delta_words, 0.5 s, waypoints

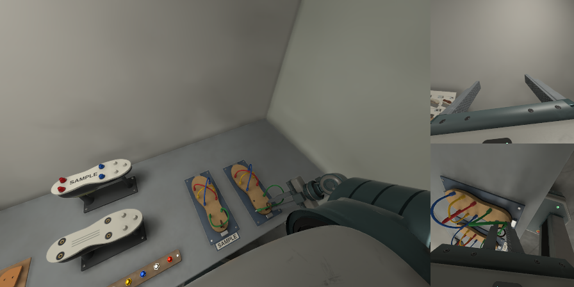R 254 713 274, -56 83 5, 42 34 -84, 21. L -626 246 29, -37 7 93, 88 -28 37, 128. Base. Head -27 49. Camera 1601, 0 75 66, 100 0 0

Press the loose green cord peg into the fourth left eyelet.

R right 34 up 58 near 1 tipnear 1 ccw 1 open 3 L right 0 B500500500
